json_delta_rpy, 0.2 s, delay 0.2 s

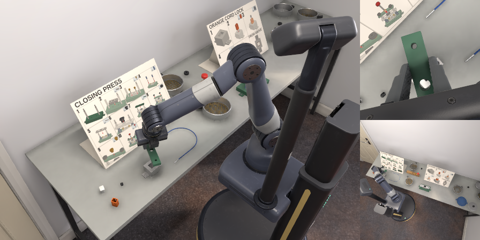R 367 349 121, 32 -12 -94, -43 -90 -3, 29. Base. Camera -281 839 1060, 50 -50 -71, -71 -71 0

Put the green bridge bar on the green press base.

{"arm": {"position": {"x": 1.4, "y": -47.0, "z": 3.3}, "rotation": {"roll": 0.2, "pitch": 0.6, "yaw": -4.3}, "grip": 0.00}}
